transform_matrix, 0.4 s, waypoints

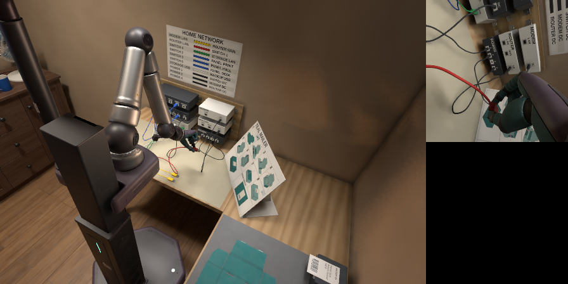R 395 -112 182, 15 -51 -85, 97 26 2, 3, tips 16 34 124, 17 58 125, 6 45 63, -10 43 56, -22 42 51. Base. Camera -408 -537 997, 71 29 -64, 44 -89 9
matrix: -0.212 0.966 0.150 0.395 0.821 0.259 -0.508 -0.112 -0.530 0.016 -0.848 0.182; gripper: 0.003; thumb: 0.016 0.034 0.124; index: 0.017 0.058 0.125; middle: 0.006 0.045 0.063; ring: -0.010 0.043 0.056; little: -0.022 0.042 0.051
base: 0.000 0.000 0.000

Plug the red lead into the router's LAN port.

matrix: -0.580 0.712 0.396 0.448 0.597 0.702 -0.389 -0.048 -0.555 0.011 -0.832 0.189; gripper: 0.000; thumb: 0.019 0.060 0.114; index: 0.020 0.034 0.113; middle: 0.006 0.045 0.064; ring: -0.010 0.043 0.055; little: -0.021 0.041 0.052
